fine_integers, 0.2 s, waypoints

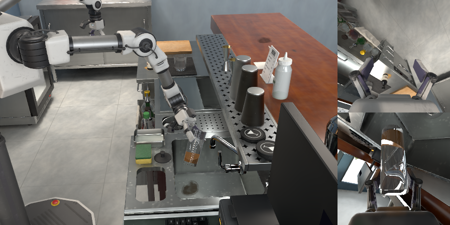R 479 -627 883, -34 -84 -41, 85 -8 -53, 60. L 680 247 1051, 0 0 -100, 0 100 0, 96. Camera -431 -1330 1666, 63 59 -50, 68 -74 -2
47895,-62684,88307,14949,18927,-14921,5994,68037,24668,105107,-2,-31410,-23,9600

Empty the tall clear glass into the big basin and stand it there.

46200,-64151,87731,15152,19087,-15762,5025,68034,24708,105103,-2,-31419,-9,9600
